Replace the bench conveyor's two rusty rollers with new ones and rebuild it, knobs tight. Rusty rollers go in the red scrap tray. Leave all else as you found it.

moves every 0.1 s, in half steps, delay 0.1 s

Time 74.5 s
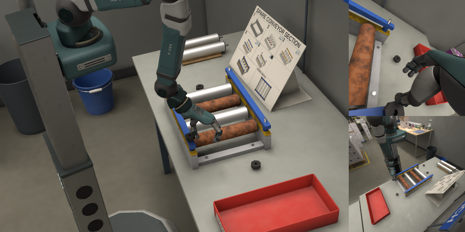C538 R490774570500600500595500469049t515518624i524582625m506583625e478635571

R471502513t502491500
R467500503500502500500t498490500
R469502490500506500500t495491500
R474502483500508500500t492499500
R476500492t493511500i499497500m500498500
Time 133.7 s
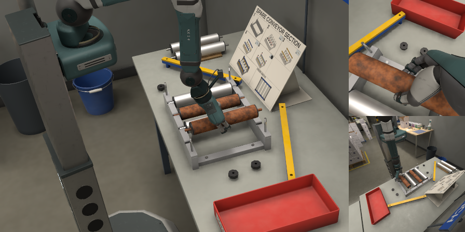C538 R508772589529578556521552417043t514518624i524576625m506576626e479629584

R511438441493500496500
R514446433493500496500
R515462437493502496500
R515480448494502497500
R510492458496500498500t505532491
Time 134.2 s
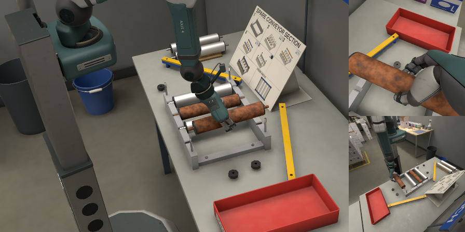C538 R512760573532580551522546414043t514518624i524576625m506576626e473619575

R508496462496500498500
R513496450494500497500
R519496430492502497500
R526496416490502495500
R529496410490500495500
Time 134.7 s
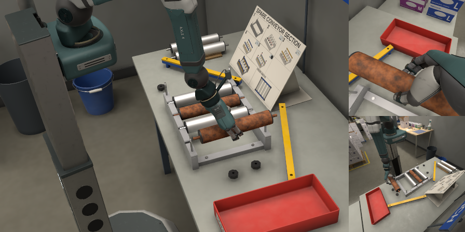C538 R517760557535582545522540411043t514518624i524576625m506576625e471621566

R525496422492500497500
R519496436493502498500
R513496452
R510496464496500498500
R513500455494500500500
